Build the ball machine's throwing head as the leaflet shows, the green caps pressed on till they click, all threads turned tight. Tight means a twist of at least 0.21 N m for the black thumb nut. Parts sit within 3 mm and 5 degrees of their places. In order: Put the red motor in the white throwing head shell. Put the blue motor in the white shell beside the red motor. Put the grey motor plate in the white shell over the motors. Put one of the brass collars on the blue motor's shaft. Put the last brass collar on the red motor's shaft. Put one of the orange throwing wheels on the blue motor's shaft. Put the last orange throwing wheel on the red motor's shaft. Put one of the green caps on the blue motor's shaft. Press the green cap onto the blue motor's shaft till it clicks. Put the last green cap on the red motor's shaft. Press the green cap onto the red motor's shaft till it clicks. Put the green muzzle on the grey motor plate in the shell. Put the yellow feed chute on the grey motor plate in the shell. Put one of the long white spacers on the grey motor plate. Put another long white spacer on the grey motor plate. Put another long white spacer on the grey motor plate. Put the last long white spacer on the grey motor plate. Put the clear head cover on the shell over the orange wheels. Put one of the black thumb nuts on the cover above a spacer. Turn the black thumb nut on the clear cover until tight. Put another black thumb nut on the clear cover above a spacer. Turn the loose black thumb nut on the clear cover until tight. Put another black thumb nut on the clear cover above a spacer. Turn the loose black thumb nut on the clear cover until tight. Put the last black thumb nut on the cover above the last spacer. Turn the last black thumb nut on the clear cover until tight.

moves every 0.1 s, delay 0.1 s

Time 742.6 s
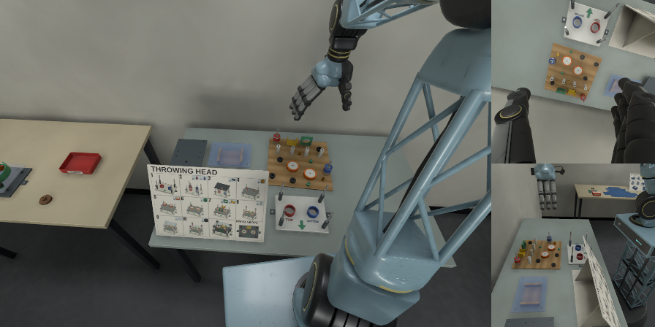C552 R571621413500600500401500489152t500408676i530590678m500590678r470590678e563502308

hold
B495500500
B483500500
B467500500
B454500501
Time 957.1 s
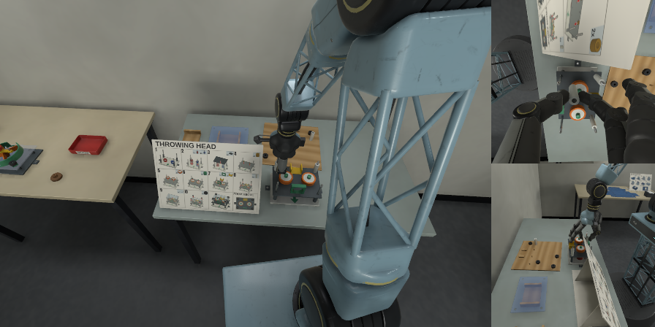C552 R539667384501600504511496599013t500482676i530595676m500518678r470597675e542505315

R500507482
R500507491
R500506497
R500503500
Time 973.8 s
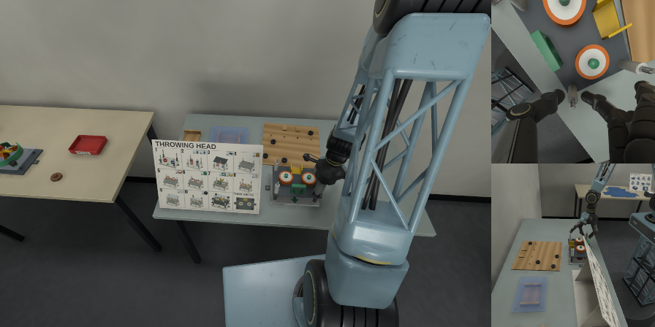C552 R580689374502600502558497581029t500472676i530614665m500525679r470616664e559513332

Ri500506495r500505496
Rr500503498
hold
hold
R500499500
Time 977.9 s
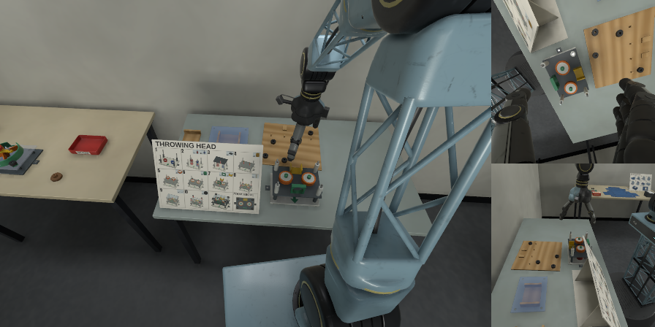C552 R553643401502600501545498589152t500408676i530592677m500593676r470593676e546502307

R454501544500492501500
R454501544501492501500
R454501544501493501500
R454500544500493501500
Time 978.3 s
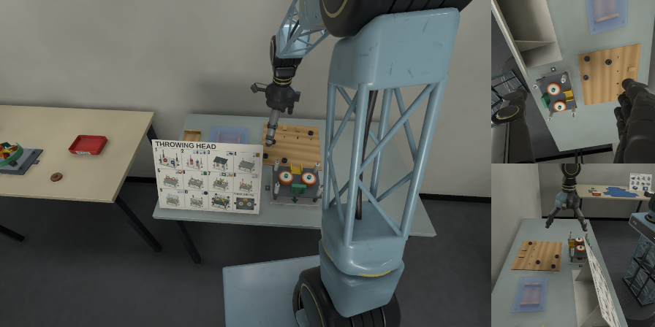C552 R533643419501600501535499594152t500403673i530595675m500596675r470595675e539508322

R454502543500493501500
R455508542501493501500
R458516541501493500500
R461528538501493500500
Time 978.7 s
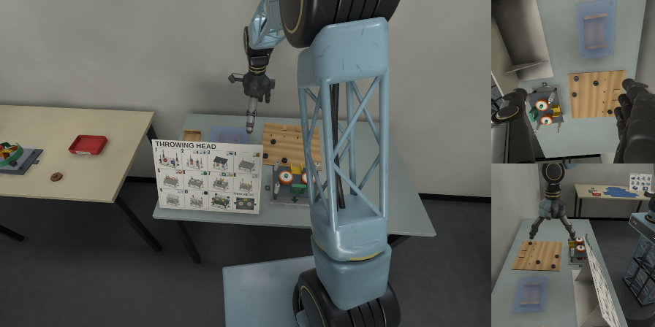C552 R514645438501600500525500597152t500403673i530596675m500596675r470595675e532517337

R466539533500494501500e478534537
R472548528500495501500e480536535
R475552524501496501500
R477555523501496501500
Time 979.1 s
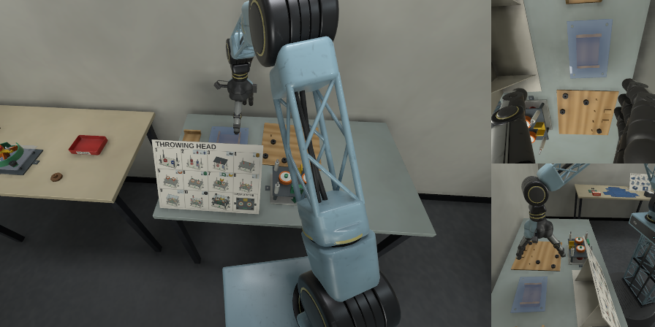C552 R500662451501600499517501599152t500403673i530596675m500596675r470595675e523532353

R478555523501497500500
R479555522501497500500
R479553521501496501500
R482546518
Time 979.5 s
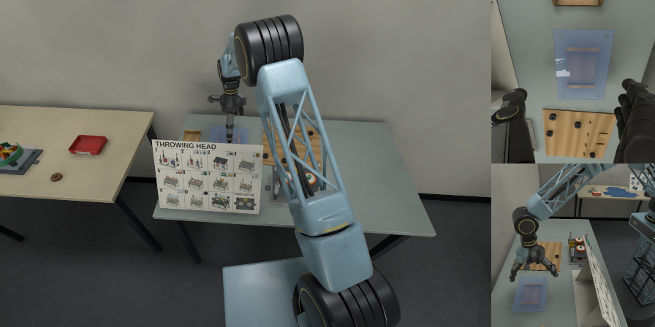C552 R491685461501600499512501599152t500403673i530596675m500596675r470595675e516551366

R487537514502498500500
R492527509
R496519505501499500500
R500512502
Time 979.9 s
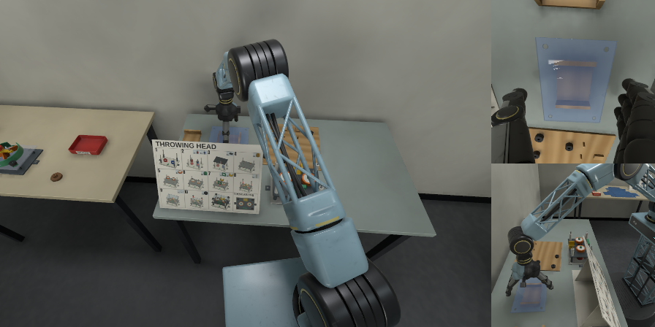C552 R485700466501600499508501600152t500403673i530596675m500596675r470595675e511567374

R501507501
hold
hold
R500500500
hold
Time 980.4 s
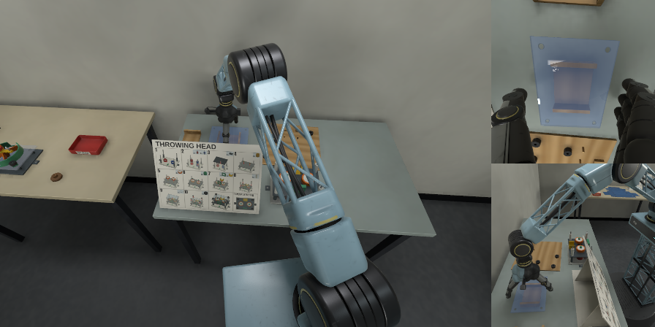C552 R485702467500600500508500600152t500403673i530596675m500596675r470595675e511568375

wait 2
R501502500
R501505500
R501514500
R501521500
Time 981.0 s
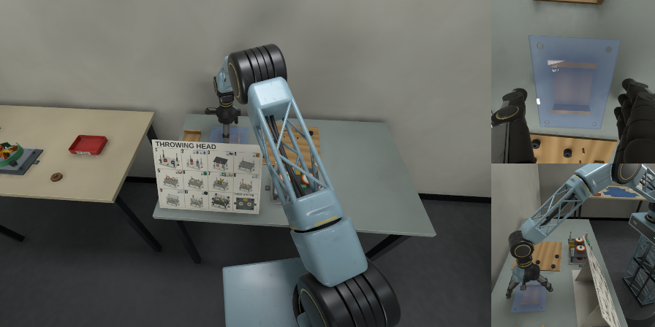C552 R485705467500600500508500600152t500403673i530596675m500596675r470595675e511569376

R500516500
R500505500
hold
hold
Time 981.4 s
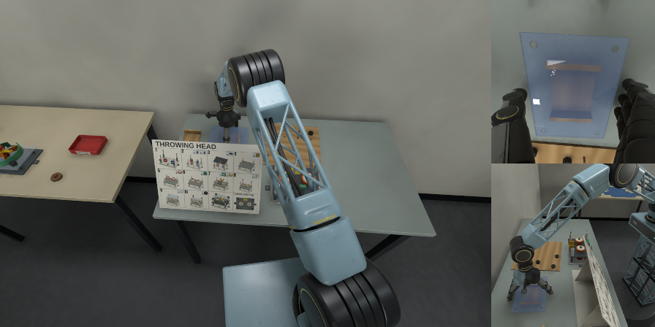C552 R485709467500600500508500600152t500403673i530596675m500596675r470595675e511572377

Rt500505503i500499501m500499501r500499501
Rt500508503i500496503m500496503r500496503
hold
R500500500t500504501i500494502m500494502r500494502
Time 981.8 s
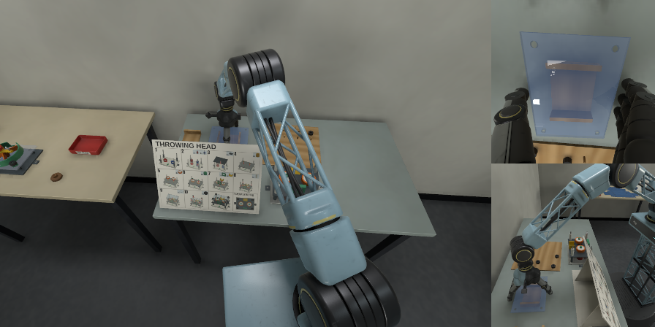C552 R485709467500600500508500600152t500408676i530594676m500594676r470594677e511572377

Rt500499500i500492501m500492501r500493501
Rr500494500
Rt500499500i500495500m500495500r500496500
Rt500502500i500496500m500495500r500496500
Rt500505500i500496500m500495500r500495500
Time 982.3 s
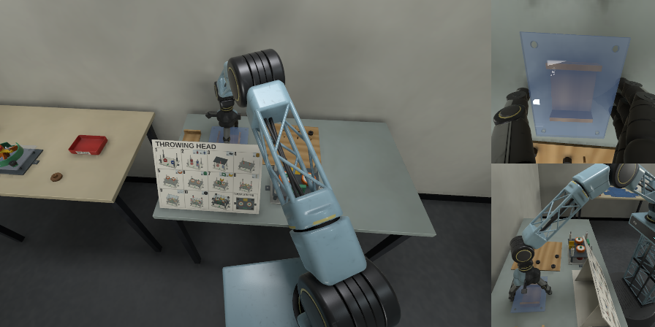C552 R485709467500600500508500600152t500408676i530584678m500585678r470585678e511572377

Ri500496500m500495500
Rt500499500i500499500m500501500r500501500
Rt500507503i500497501m500497501r500498501
Rt500516505i500494502m500493502r500493502
Rt500524507i500490503m500488503r500488503
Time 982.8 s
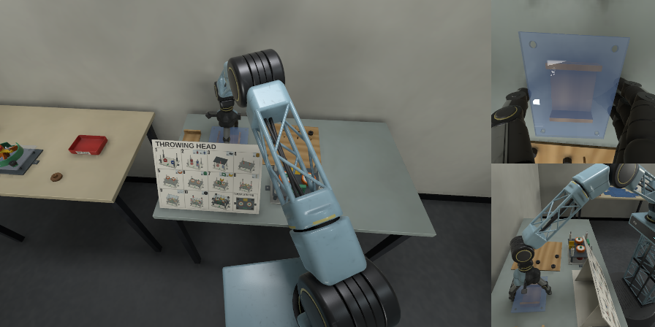C552 R485709467500600500508500600150t500409676i530582678m500582678r470583678e511572377

Rt500521506i500489503m500488503
Rt500521505i500487503m500487503r500488503
R500499500
R500492500
R501483499
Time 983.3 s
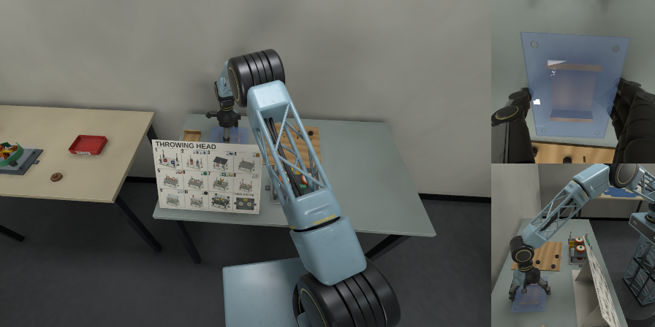C552 R485709467500600500508500600145t500413677i530581679m500581678r470582679e511572377

R506472494
R512464488
R520458480
R526454474
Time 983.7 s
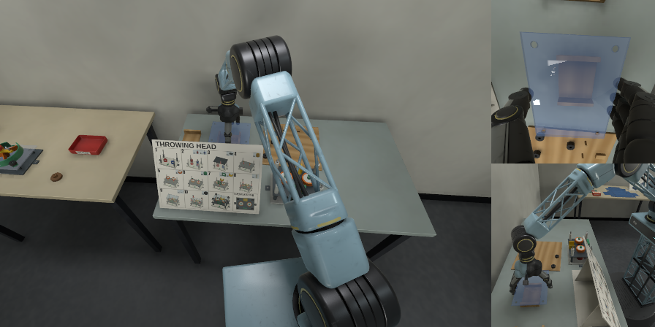C552 R489697463500600500508500600145t500413677i530581679m500581678r470582679e513563373

R530452471
R531451470
R531452470499499500500
R530452470
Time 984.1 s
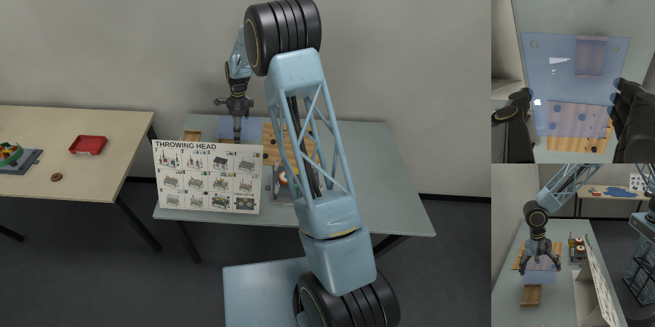C552 R501677451500600501508499600145t500413677i530581679m500581678r470581679e521542361

R531452470
R531452470
R532454469
R533457467
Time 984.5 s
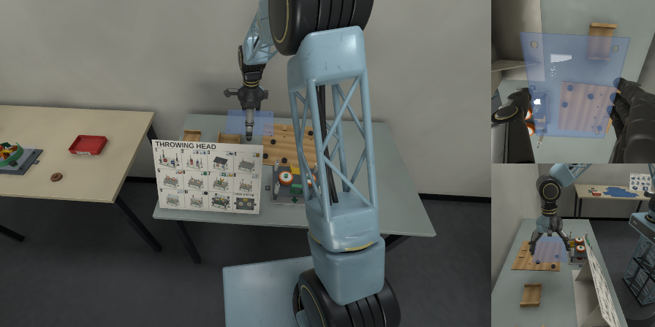C552 R513657438500600501507499600145t500413677i530581679m500581678r470581679e529524346

R537464464
R540471461
R543482458
R544490456
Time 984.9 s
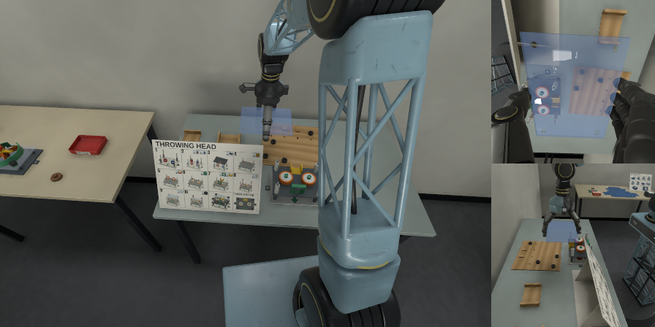C552 R529643423500600501507499600145t500413677i530581679m500581678r470581679e538511328

R545496456
R545498456
R546501456
R544506457
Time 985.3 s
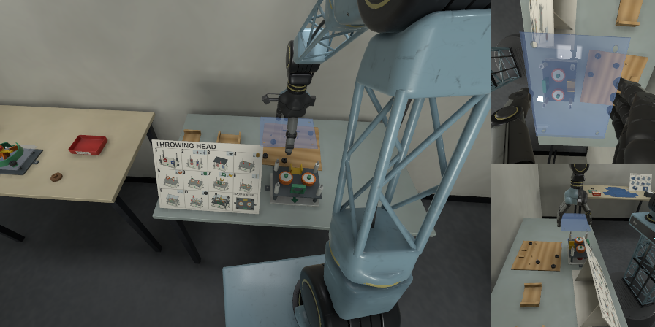C552 R547642404500600501507499600145t500413677i530581679m500581678r470581679e546504313

R534522466
R523541477
R512555489
R504559497
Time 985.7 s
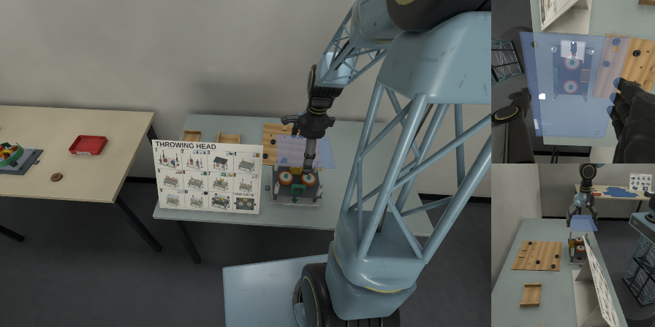C552 R560654391500600500507500600145t500413677i530581679m500581678r470581679e550502308

R500552500
R499542500
R500530499
R500521499
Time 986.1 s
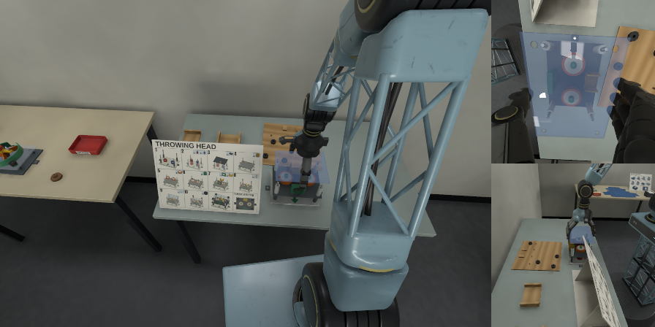C552 R561676390500600499507501600145t500413677i530581679m500581678r470581679e550510328

R500512500
R500506500
R500502500
hold
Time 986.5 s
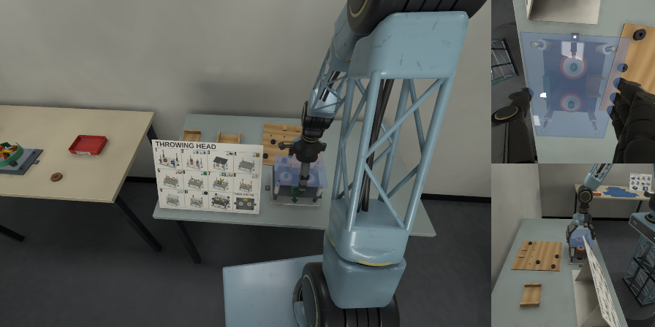C552 R561680390500600500507500600145t500413677i530581679m500581678r470581679e551512331

hold
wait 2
R500500499500501500500
hold
R500501499499501500500
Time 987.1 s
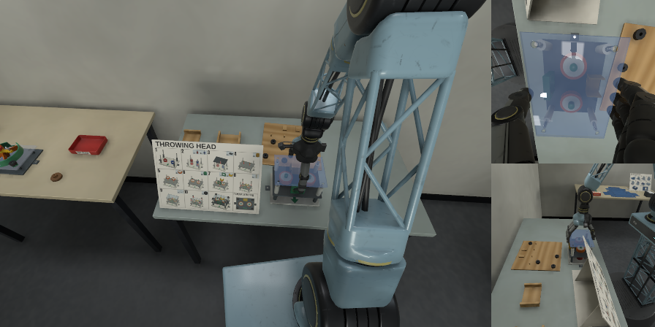C552 R561680390500600500508500600145t500413677i530581679m500581678r470581679e551512331

R500502500
R500503500
R500504500
R500504500
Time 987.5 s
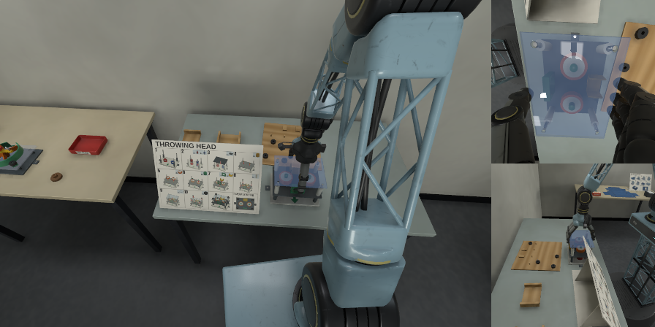C552 R560682390500600499509501600145t500413677i530581679m500581678r470581679e551513332

R500503500
R500502500
hold
hold
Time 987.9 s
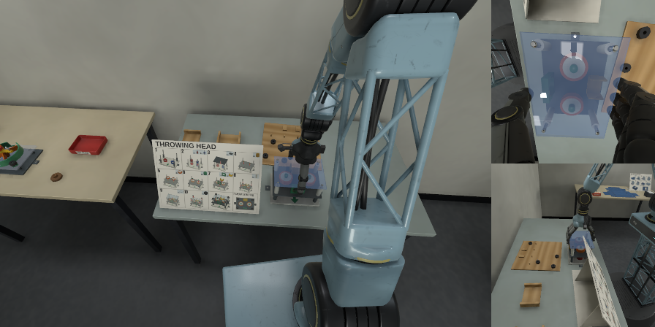C552 R560683390500600499509501600145t500413677i530581679m500581678r470581679e551514334

hold
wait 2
R499501500
R499507500
R500511500
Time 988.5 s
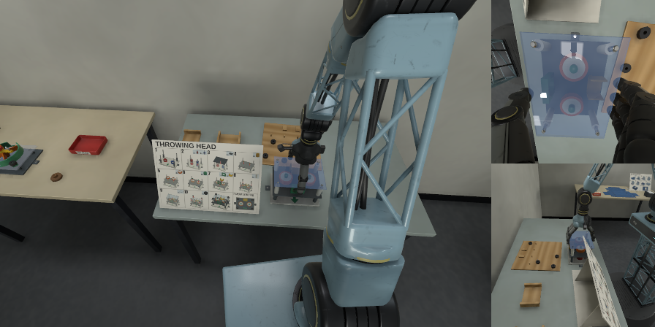C552 R560684390500600499509501600145t500413677i530581679m500581678r470581679e551514334

R501508500
hold
R500500499
hold
